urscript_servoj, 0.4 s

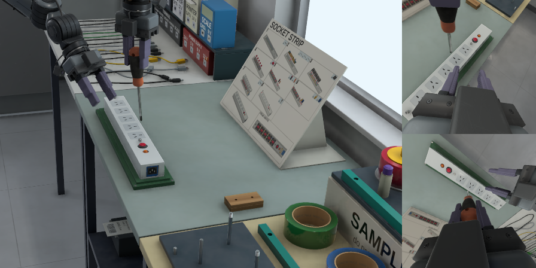R joints 75 17 -118 122 -69 -29 -12, 239 -73 238, 0 1 -100, -42 91 0, 32. L joints -10 36 -56 106 -21 -23 3, 179 -8 131, 12 -70 -71, -99 -17 0, 46. Torso joints 697. Base. Camera -618 -1310 786, 59 67 -44, 77 -64 5
servoj([1.3082, 0.2956, -2.0647, 2.1273, -1.1960, -0.5138, -0.2081]) # right
rq_move(167) # right
servoj([-0.1773, 0.6297, -0.9771, 1.8534, -0.3736, -0.4002, 0.0573]) # left
rq_move(131) # left
set_torso([0.697])
set_base([0.000, 0.000, 0.0000])

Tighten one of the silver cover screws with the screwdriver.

servoj([1.3670, 0.3261, -2.1418, 2.2029, -1.1417, -0.5237, -1.0272]) # right
rq_move(255) # right
servoj([-0.1765, 0.6282, -0.9776, 1.8493, -0.3732, -0.3980, 0.0558]) # left
set_torso([0.698])
